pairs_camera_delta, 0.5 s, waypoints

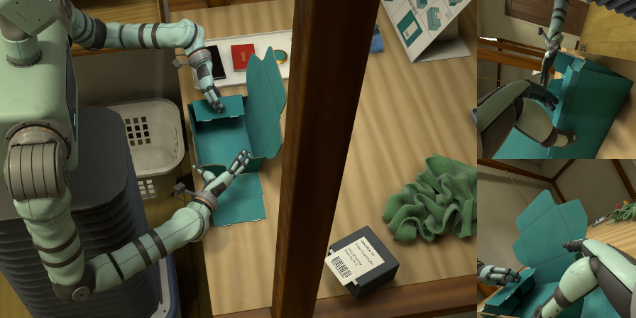R -52 -1 1516, -16 -70 69, 97 -26 -4, 81, tips 12 -23 97, 21 109 93, 3 117 96. L -51 -156 1650, 53 67 52, -4 -59 81, 48, tips 13 -11 104, 16 -74 105, 4 -69 105. Base. Camera 2082, -1 -61 -79

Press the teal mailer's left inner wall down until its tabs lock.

R: position x=+3 y=+6 z=+9 rotation rx=-0.1 ry=+0.1 rz=+0.0 thumb thumb_x=-1 thumb_y=-4 thumb_z=-3 index index_x=+0 index_y=+3 index_z=-3 middle middle_x=+0 middle_y=-1 middle_z=+0 | L: position x=+1 y=+2 z=+3 rotation rx=+0.7 ry=-0.3 rz=+0.0 grip=-12 thumb thumb_x=+0 thumb_y=+2 thumb_z=+0 index index_x=+3 index_y=+9 index_z=+0 middle middle_x=+0 middle_y=-1 middle_z=+0 | base forward=+0 left=+0 turn_left=+0.0
